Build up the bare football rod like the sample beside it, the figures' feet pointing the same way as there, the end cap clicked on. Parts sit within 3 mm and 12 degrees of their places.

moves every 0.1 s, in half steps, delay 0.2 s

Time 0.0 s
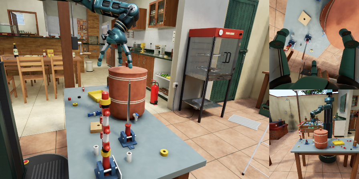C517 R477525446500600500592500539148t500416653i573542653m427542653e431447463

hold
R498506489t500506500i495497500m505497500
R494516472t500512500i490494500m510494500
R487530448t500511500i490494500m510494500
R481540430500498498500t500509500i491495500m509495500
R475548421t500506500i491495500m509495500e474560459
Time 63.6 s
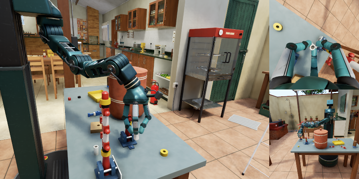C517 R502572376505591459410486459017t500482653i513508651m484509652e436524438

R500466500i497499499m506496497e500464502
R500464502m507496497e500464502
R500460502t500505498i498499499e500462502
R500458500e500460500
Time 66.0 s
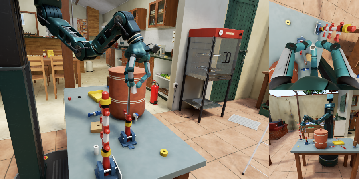C517 R497531401485592463402483496015t500483652i511507650m485509652e442512451

R489454555499526506500
R493468537499518506500t500505498
R495482521499510504500
Rt500504498i501500500m506496497
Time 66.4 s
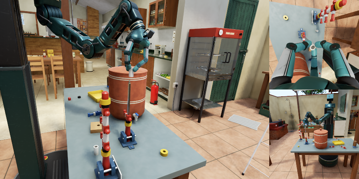C517 R494521413476591466403480514014t500483652i510506649m485509652e447509458

hold
Ri501501501
hold
Rt500505498i499500500m507496497
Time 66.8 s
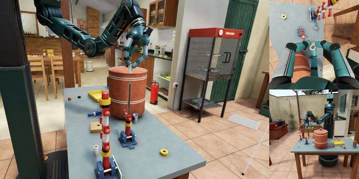C517 R494520414475591466404479516014t500483652i511506650m485509652e447508458

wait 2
R497510485
R496520474500502500500
R497532479i501500500m506496497
R500536492
R500536500t500504498m506497497
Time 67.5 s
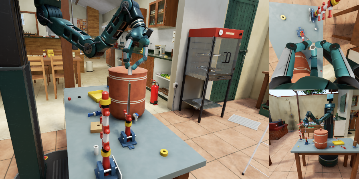C517 R494523411474591466404479517014t500483652i510506650m485509652e446510457

R500530502
R500522502
R500518500t500506498i499500500m507496497
R499518498505500497500
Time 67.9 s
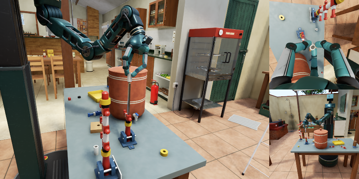C517 R494530411474591466404479517014t500483652i511506650m485509652e444513458

R499520498510500492500
R497524497518500486500t500505498
R497532497525498481500t500504498i501500500m506496497
R495536495530500478500t500504499m505497498
